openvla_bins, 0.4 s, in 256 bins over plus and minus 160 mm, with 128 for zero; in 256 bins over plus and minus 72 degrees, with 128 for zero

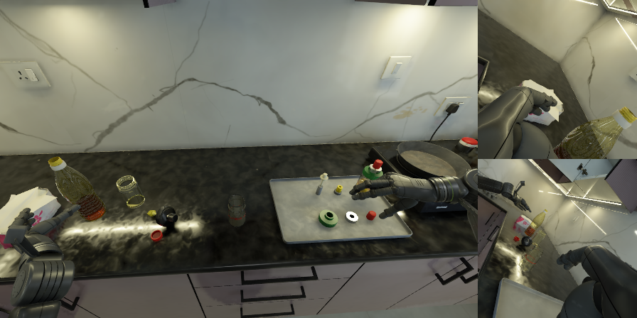R 359 127 546, -56 55 61, -80 -55 -24, 96, tips 15 -12 123, 23 106 124, 6 106 125, -10 40 66, -21 39 60. L -497 137 528, -14 -46 88, 99 -9 11, 96, tips 15 12 123, 21 -106 124, 4 -106 125, -13 -107 122, -28 -104 102. Base. Head -3 40. Camera 625, 0 -77 -64

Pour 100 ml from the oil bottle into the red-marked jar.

127 137 134 128 128 128 255 128 128 128 128 128 128 128 128 128 128 128 128 128 128 128 127 130 144 129 128 128 255 128 128 128 128 128 128 128 128 128 128 128 128 128 128 128 128 128 128 128 128
